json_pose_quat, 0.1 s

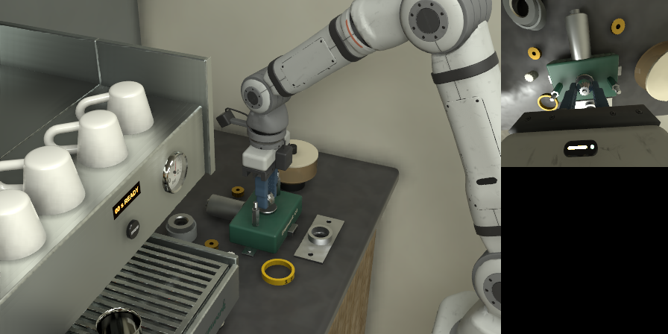R 517 -149 74, -1 0 -100, -6 -100 0, 29. Base. Camera 121 906 864, 32 -78 -54, -93 -37 0
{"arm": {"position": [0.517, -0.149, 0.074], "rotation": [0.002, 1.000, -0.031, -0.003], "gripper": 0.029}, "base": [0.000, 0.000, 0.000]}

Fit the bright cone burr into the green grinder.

{"arm": {"position": [0.518, -0.148, 0.062], "rotation": [0.002, 1.000, -0.031, -0.002], "gripper": 0.023}}
